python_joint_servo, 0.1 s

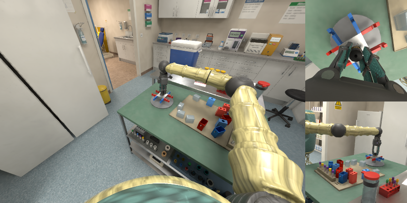R joints 95 42 85 82 93 89 133, 873 -263 118, -1 -1 -100, -100 5 0, 32. Torso joints 642. Base. Head -12 40. Camera 134 -18 641, 75 -15 -64, -20 -98 0
arm.servo_j([1.653, 0.724, 1.479, 1.425, 1.630, 1.556, 2.320])
arm.gripper.move(0.032)
torso.move(0.642)
base.move(0.000, 0.000, 0.000)
head.move(-0.201, 0.694)

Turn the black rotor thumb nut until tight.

arm.servo_j([1.656, 0.722, 1.474, 1.423, 1.635, 1.554, 2.436])
arm.gripper.move(0.026)
head.move(-0.199, 0.694)
